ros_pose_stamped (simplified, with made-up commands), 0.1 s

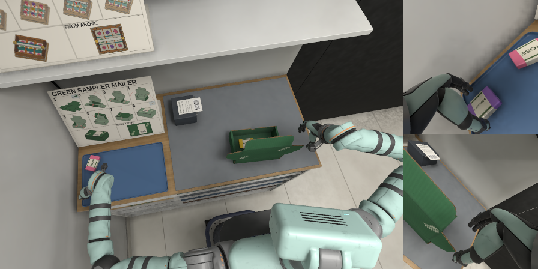R 409 -221 246, -14 1 -99, 99 -2 -14, 55, tips 13 6 105, 18 73 105, 3 73 105. L 386 649 38, 0 -1 -100, 10 -100 1, 61, tips 13 -2 104, 18 -76 105, 3 -77 105. Base. Camera 164 220 1060, 37 -7 -93, -18 -98 0
right_pose: {position: {x: 0.4095, y: -0.2208, z: 0.2464}, orientation: {x: -0.714, y: -0.697, z: 0.046, w: 0.051}}
right_gripper: {position: 0.0546}
right_thumb: {thumb_x: 0.0127, thumb_y: 0.0057, thumb_z: 0.1047}
right_index: {index_x: 0.0175, index_y: 0.0728, index_z: 0.1050}
right_middle: {middle_x: 0.0032, middle_y: 0.0730, middle_z: 0.1048}
left_pose: {position: {x: 0.3864, y: 0.6491, z: 0.0380}, orientation: {x: 0.999, y: 0.048, z: 0.001, w: 0.004}}
left_gripper: {position: 0.0612}
left_thumb: {thumb_x: 0.0130, thumb_y: -0.0025, thumb_z: 0.1042}
left_index: {index_x: 0.0176, index_y: -0.0761, index_z: 0.1054}
left_middle: {middle_x: 0.0035, middle_y: -0.0766, middle_z: 0.1050}
base: {forward: 0.0000, left: 0.0000, turn_left: 0.000}

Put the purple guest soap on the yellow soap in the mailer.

right_pose: {position: {x: 0.4095, y: -0.2210, z: 0.2464}, orientation: {x: -0.714, y: -0.697, z: 0.045, w: 0.052}}
right_gripper: {position: 0.0551}
right_thumb: {thumb_x: 0.0127, thumb_y: 0.0058, thumb_z: 0.1048}
right_index: {index_x: 0.0176, index_y: 0.0730, index_z: 0.1050}
right_middle: {middle_x: 0.0032, middle_y: 0.0731, middle_z: 0.1047}
left_pose: {position: {x: 0.3862, y: 0.6493, z: 0.0247}, orientation: {x: 0.999, y: 0.048, z: 0.001, w: 0.003}}
left_gripper: {position: 0.0535}
left_thumb: {thumb_x: 0.0130, thumb_y: -0.0072, thumb_z: 0.1042}
left_index: {index_x: 0.0176, index_y: -0.0752, index_z: 0.1054}
left_middle: {middle_x: 0.0035, middle_y: -0.0750, middle_z: 0.1050}
